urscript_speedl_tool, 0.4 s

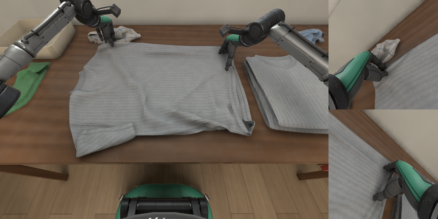R 265 382 503, 0 100 1, -1 -1 100, 94, tips 16 -6 124, 21 103 125, 3 103 125, -13 104 122, -28 103 103. L -234 351 581, 0 100 7, -2 7 -100, 0, tips 15 -38 125, 21 -53 126, 8 -52 126, -12 -47 122, -28 -49 109. Base. Head 0 45. Camera 1198, 0 84 54, 100 0 0

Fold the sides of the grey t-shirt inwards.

speedl(in_tool([-0.041, 0.000, -0.001, 0.00, 0.00, 0.00]), a=5) # right
rq_move(6) # right
set_thumb([0.000, 0.000, 0.000]) # right
set_index([0.000, 0.000, 0.000]) # right
set_middle([0.000, 0.000, 0.000]) # right
set_ring([0.000, 0.000, 0.000]) # right
set_little([0.000, 0.000, 0.000]) # right
speedl(in_tool([0.000, 0.000, 0.000, 0.00, 0.00, 0.00]), a=5) # left
rq_move(255) # left
set_thumb([0.000, 0.000, 0.000]) # left
set_index([0.000, 0.000, 0.000]) # left
set_middle([0.000, 0.000, 0.000]) # left
set_ring([0.000, 0.000, 0.000]) # left
set_little([0.000, 0.000, 0.000]) # left
set_base([0.000, 0.000, 0.000])
set_head([0.00, 0.00])
